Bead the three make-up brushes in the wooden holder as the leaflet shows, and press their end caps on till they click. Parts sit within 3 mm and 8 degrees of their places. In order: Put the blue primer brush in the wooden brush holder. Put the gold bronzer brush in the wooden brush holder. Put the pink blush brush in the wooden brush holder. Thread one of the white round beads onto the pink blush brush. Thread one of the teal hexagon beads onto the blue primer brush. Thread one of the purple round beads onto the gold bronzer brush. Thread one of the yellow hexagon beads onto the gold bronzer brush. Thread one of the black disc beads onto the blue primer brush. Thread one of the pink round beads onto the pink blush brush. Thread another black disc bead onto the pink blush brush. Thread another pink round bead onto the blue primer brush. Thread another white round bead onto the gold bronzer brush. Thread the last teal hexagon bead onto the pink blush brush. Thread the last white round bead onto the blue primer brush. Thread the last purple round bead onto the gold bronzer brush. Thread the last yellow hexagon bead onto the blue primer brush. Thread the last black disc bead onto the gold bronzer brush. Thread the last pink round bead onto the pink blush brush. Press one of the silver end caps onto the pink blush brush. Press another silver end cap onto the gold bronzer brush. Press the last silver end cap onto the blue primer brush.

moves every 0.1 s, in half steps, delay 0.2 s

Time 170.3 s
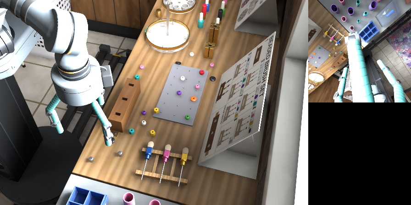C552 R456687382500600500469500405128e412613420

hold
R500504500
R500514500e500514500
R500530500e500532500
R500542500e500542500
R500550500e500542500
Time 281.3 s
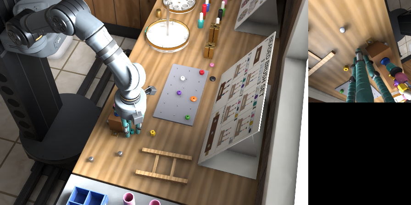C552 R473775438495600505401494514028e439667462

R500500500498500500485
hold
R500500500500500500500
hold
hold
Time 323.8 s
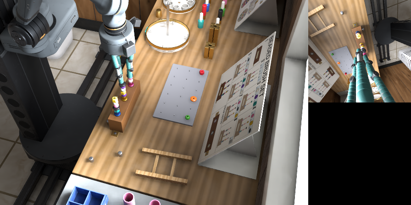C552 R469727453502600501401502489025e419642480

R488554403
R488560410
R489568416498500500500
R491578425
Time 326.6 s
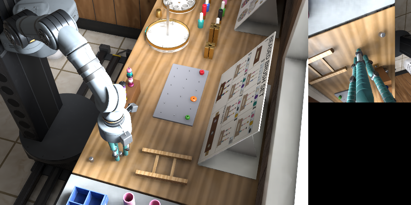C552 R464775415500600500401500489025e431670451

R500500500500500500475
hold
hold
hold
hold
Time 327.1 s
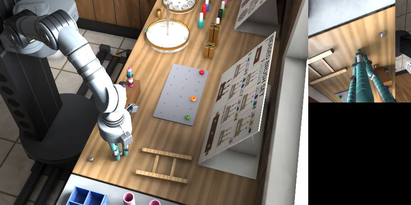C552 R464776415500600500401500489014e431670451

hold
hold
R500486500
R500468500
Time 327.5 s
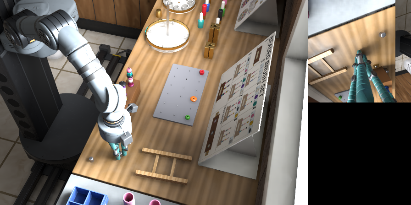C552 R464775415500600500401500489014e431670451

R500442500
R500420500500500500500
R500404508
R502400521
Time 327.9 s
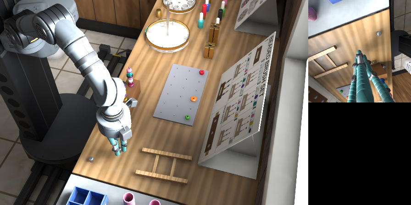C552 R464764415500600500401500489014e428664454

R506408542
R509420563
R510432580
R512442590
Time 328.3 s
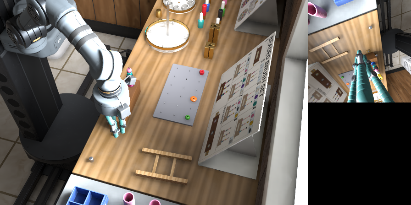C552 R466742425501600499401501489014e425653463

R513452595e482466556
R512458599e481472553
R510466600
R513472605
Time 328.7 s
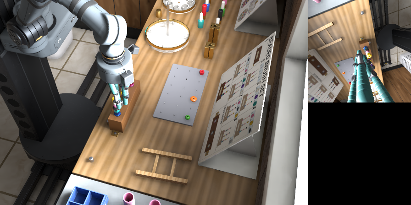C552 R468732443500600499401500489014e421645476

R514480607
R513488605
R512500599
R512514590
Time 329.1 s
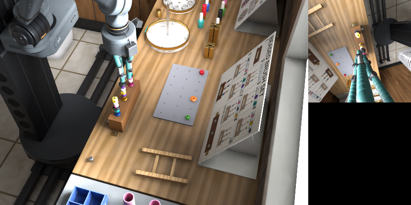C552 R471728465500600499401500489014e418640487

R509524563
R504530531
R500522510
R500510500
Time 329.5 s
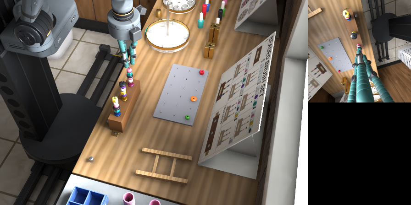C552 R473732479500600500401500489014e419639492

hold
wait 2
R500502500
R500508502
R502512502
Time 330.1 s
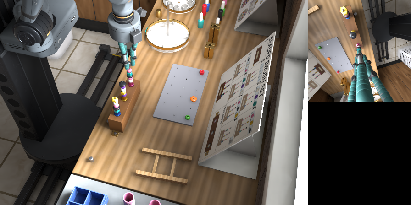C552 R473734479500600500401500489014e419639492

R502512500
R500510500
R498510500
R500512500
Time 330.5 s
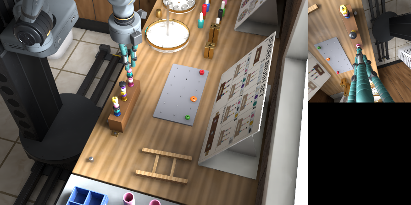C552 R473736480500600500401500489014e420639492

R500512500
R500510500
R500510500
R500508500
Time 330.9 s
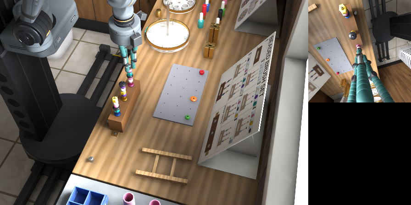C552 R473737480500600500401500489014e420640492

R500504500
R500500500500500500510
hold
hold
hold
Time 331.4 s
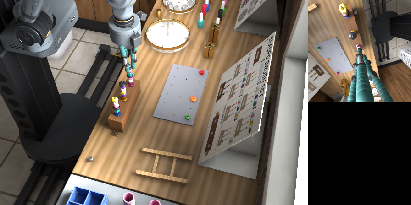C552 R473737480501600500401501489017e420640492

hold
hold
R500478500
R499458496
R490444478
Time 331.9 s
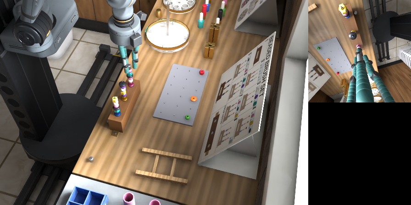C552 R473737480500600500401500489024e420639492

R479444455
R467464426
R457490405
R452510398
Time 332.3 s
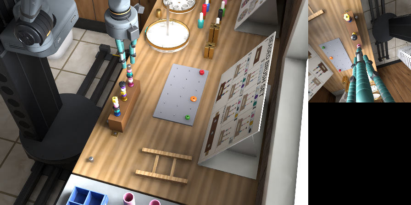C552 R469725471501600500401501489024e414638490

R454524398
R455536401
R457542403e491522447
R458548407
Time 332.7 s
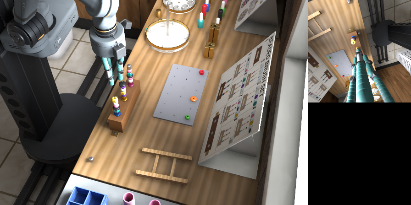C552 R460728451500600501401500489024e412640480

R458552409
R459558412
R462564417
R463572421
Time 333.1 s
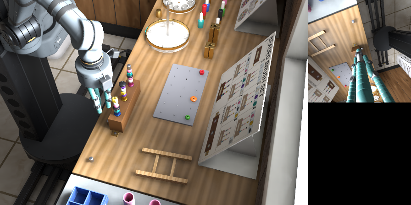C552 R449741429500600501401500489024e411646468

R467578426
R474584439
R481584455
R491568474
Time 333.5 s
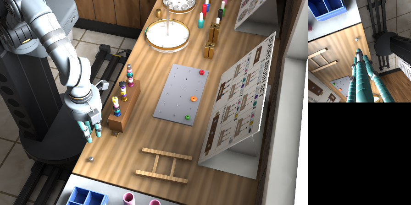C552 R442755415500600501401500489024e412656455

R498546491
R500522498
hold
hold
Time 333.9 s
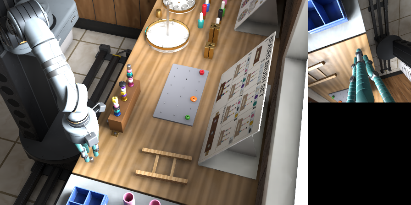C552 R440769410500600501401500489024e413661450

hold
hold
R502502502
hold
hold
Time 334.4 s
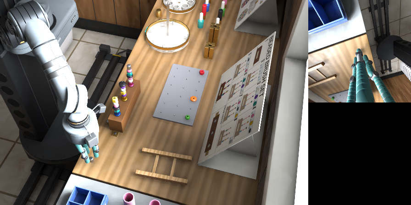C552 R440769410500600500401500489024e413661450

hold
R500502500
R500506500
R500510500
R500512500
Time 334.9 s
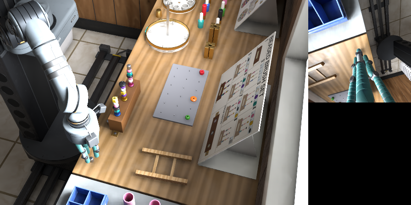C552 R441769410500600500401500489024e413661450

R500512500
R500510500
R498510502
R498512502
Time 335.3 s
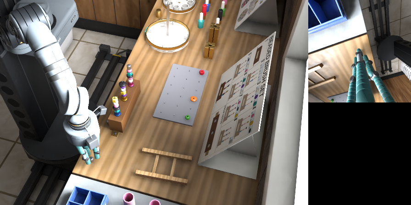C552 R441772410500600500401500489024e414663449

R500512500
R502512500
R500510500
R500508500
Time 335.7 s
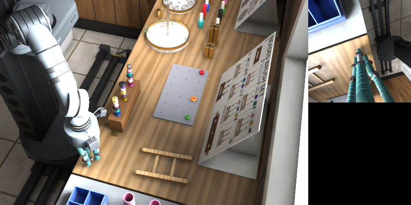C552 R440774410500600500401500489024e414664448

hold
hold
R500500500500500500476
hold
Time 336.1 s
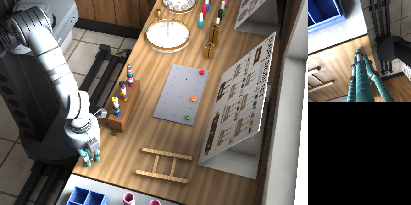C552 R440776410500600500401500489024e415664448

hold
hold
hold
hold
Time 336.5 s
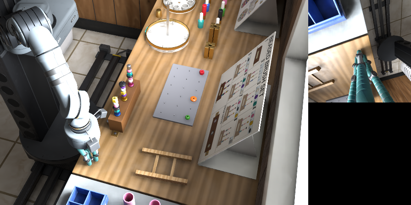C552 R440776410500600500401500489014e415665448

R500498500
R500486500
R500468500
R501442504e486474519
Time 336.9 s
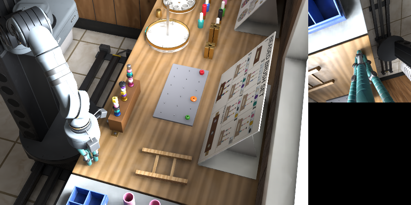C552 R440773410500600500401500489014e414664448

R504418509e484464529
R512408523e488456538
R522410541
R530418560
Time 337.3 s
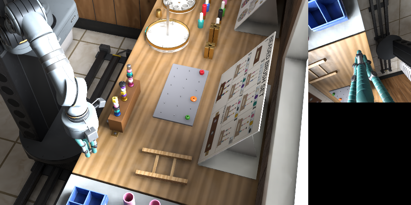C552 R442756414501600500401501489014e411656455

R536426571
R539436578
R542444582
R544450585
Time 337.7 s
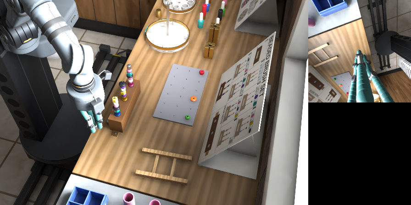C552 R449742427501600499401501489014e411646467

R545454589
R546462591
R546468591
R543482587
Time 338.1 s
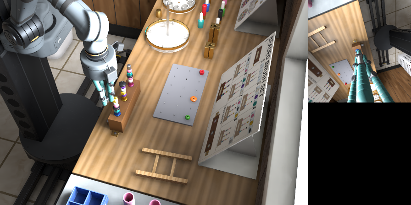C552 R459732446501600499401501489014e412641479

R540498580
R529514555
R515524528
R504520509
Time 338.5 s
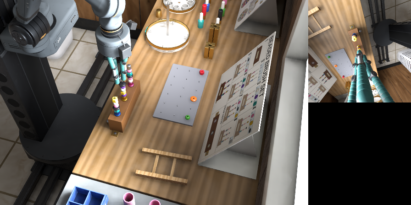C552 R468731463500600500401500489014e416639486

R500508500e497506493
hold
hold
hold
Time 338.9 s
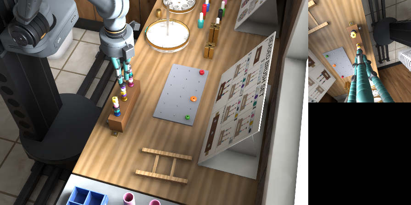C552 R468733463500600500401500489014e417640485

R500504500
R498508500
R498512502
R500512502
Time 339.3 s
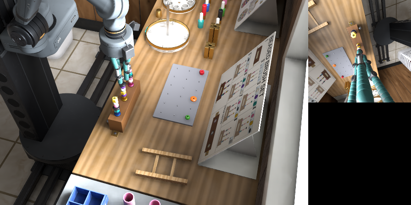C552 R468734463500600500401500489014e417640485

R500512500
R500512500
R500512498
R500510500
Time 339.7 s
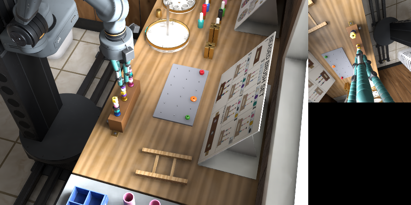C552 R468737463500600500401500489014e417641485

R498510500
hold
hold
R500502498
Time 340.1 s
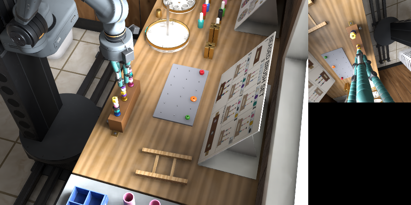C552 R467737463501600500401501489013e417641485

R500500498500500502510
R500498500
R500498500
hold
hold
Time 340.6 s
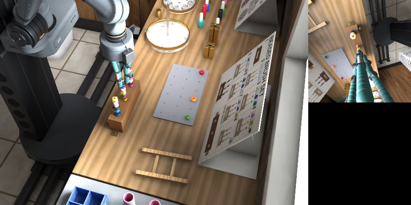C552 R467737463500600500401500489023e417641485

hold
R500466500
R500434500500496500500
R498442500500484500503
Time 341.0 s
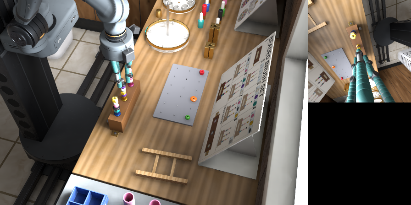C552 R467734463500600500401500489024e417640485

R496468499498470500500
R495480497498462502500
R493484496498462502500
R491486496498462500500
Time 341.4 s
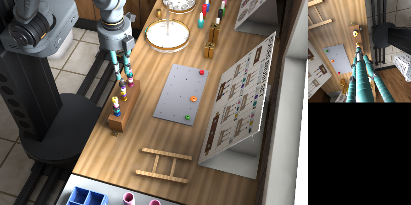C552 R467725463500600499405500470027e414639487

R487488495498462500500
R483490494498464502500
R483494494498464502500
R483496492498462500500
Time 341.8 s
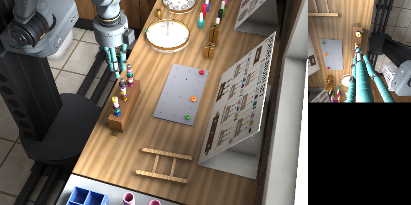C552 R464722462501600497417499445027e411638488

R482498490498462500500
R481500492498464502500
R481502492498464502500
R482504490498462500500
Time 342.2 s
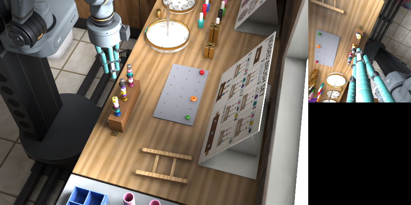C552 R460722460502600496436498423027e407637488

R479506492498462500500
R479508492498464500500
R484510490498464502500
R484514490498462502500
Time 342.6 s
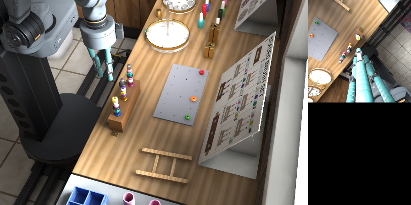C552 R455723458503600494463496407027e402637488

R481516492498462500500
R484518490498464500500
R484518490498464500500
R486522491498462500500
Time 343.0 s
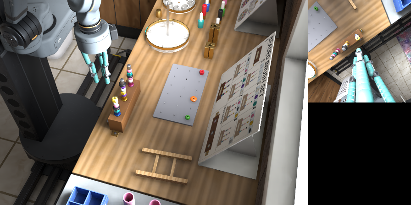C552 R452727456505600494491494401027e399637488

R488524491498462500500
R488526491498464502500
R489526494498464502500
R491528494498462500500
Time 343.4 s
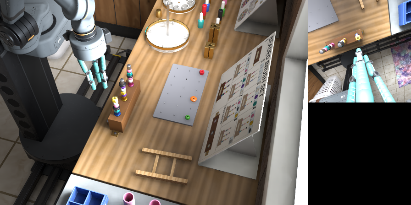C552 R449732454506600494516493402027e398637486

R493530492498462500500
R493532492498464500500
R495534493498464500500
R497536493498462500500
